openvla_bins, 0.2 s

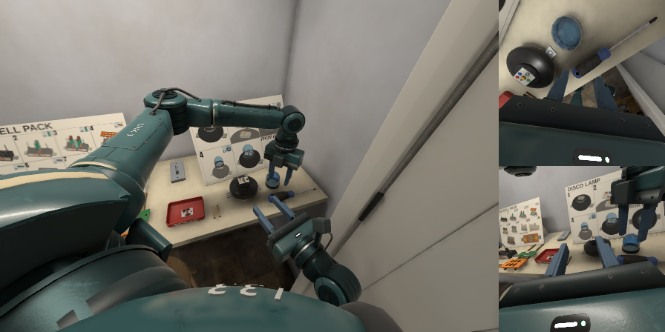R 45 105 432, -54 -54 65, 84 -34 41, 50. L 101 42 569, -4 79 61, 84 36 -41, 46. Base. Head 33 40. Camera 497, 0 -77 -64

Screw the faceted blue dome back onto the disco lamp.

128 128 128 128 128 128 115 128 124 133 129 63 73 108 128 128 128 128 128
